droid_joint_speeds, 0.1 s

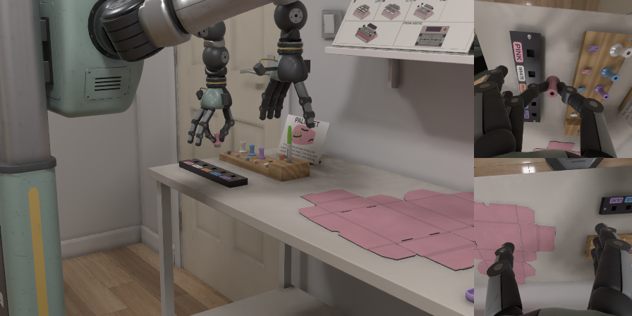R joints 118 46 -107 119 -84 18 70, 463 -225 208, 0 0 -100, -1 100 0, 126, tips 0 -75 145, 23 74 147, 0 74 147, -23 74 147. L joints 107 32 -117 108 -69 8 -16, 501 154 94, 0 -1 -100, 100 -2 0, 8, tips 0 13 144, 23 -77 145, 0 -13 146, -23 -77 145. Torso joints 688. Base. Camera -445 -1340 448, 55 81 -23, 83 -56 -1

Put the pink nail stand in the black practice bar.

[0.00, 0.00, 0.00, -0.01, 0.00, 0.00, -0.01, 0.00, 0.000, 0.000, 0.000, 0.000, 0.000, 0.000, 0.000, 0.000, 0.000, 0.000, 0.000, 0.000, 0.04, 0.49, -0.05, 0.65, -0.05, -0.24, 0.12, 1.00, 0.000, 0.010, 0.000, 0.000, 0.000, 0.000, 0.000, -0.020, 0.010, 0.000, 0.000, 0.000, 0.000, 0.000, 0.000, 0.00]
